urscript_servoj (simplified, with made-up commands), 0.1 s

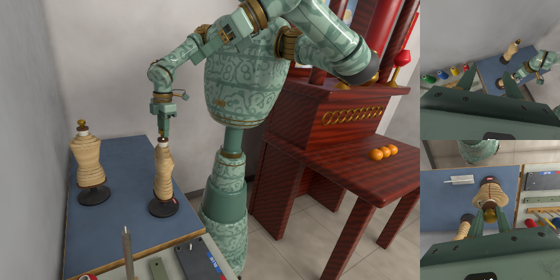R joints 58 7 -68 78 97 -121 -69, 449 -10 1163, -1 0 -100, 14 99 0, 27. L joints 70 56 -46 97 118 -82 8, 537 245 1453, 48 -59 -64, -77 -63 1, 58. Torso joints 623. Base. Camera 888 606 1485, -69 -60 -42, -68 73 8
right: servoj([1.0184, 0.1237, -1.1889, 1.3551, 1.6933, -2.1165, -1.1976])
right: rq_move(192)
left: servoj([1.2254, 0.9844, -0.8088, 1.6966, 2.0638, -1.4319, 0.1457])
left: rq_move(120)
set_torso([0.623])
set_base([0.000, 0.000, 0.0000])

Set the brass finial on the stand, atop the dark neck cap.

right: servoj([1.0398, 0.1309, -1.2205, 1.3537, 1.7030, -2.0920, -0.7457])
right: rq_move(203)
left: servoj([1.2267, 0.9829, -0.8098, 1.6976, 2.0617, -1.4322, 0.1481])
set_base([0.000, 0.000, -0.0001])
